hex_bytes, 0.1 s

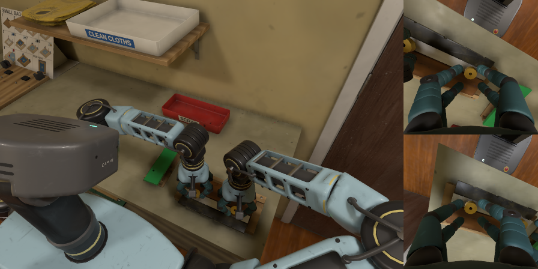R 81 656 339, 0 100 0, -100 0 9, 24, tips 19 -20 131, 19 20 131, -19 20 131, -19 -20 131. L -35 655 397, 0 100 0, -100 0 1, 23, tips 19 18 131, 19 -21 131, -19 -21 131, -19 21 131. Base. Camera 1538, -2 72 69, 100 2 0

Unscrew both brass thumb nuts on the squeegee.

7F67F982D7FE7FE946DCF8008178008007EC8008007EC8008008148007FB7F983A8007EC8C9E128007E48008008148008008148008007E5800800800800
